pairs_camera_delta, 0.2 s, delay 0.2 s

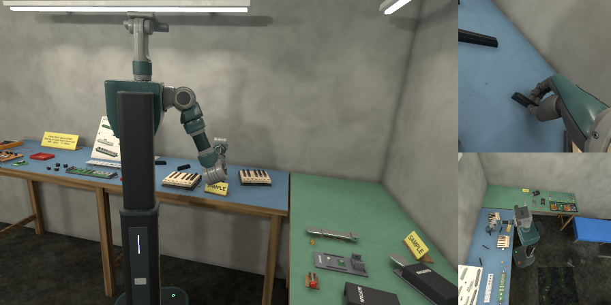R -82 109 1615, -6 96 28, -5 -29 96, 6, tips 15 36 124, 24 58 125, 6 57 125, -10 40 60, -21 40 54. Base. Camera 590, 5 -96 -28

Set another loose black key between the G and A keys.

position x=-7 y=-38 z=-20 rotation rx=-0.7 ry=-4.7 rz=-1.8 grip=-6 thumb thumb_x=+1 thumb_y=+12 thumb_z=-4 index index_x=-1 index_y=-6 index_z=-2 middle middle_x=+0 middle_y=-5 middle_z=-2 ring ring_x=+0 ring_y=+1 ring_z=-3 little little_x=+0 little_y=+1 little_z=-3 | base forward=+0 left=+0 turn_left=+0.0
